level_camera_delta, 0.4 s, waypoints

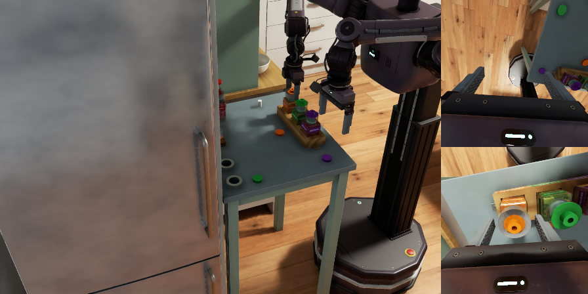R 264 1065 1767, 0 100 0, 25 0 -97, 74. L 321 864 1262, 0 100 0, -42 0 91, 110. Base. Camera 2058, -2 60 80, 100 3 0

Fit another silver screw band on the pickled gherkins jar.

R497468497500497500500 L500500500500500500500 B500500500
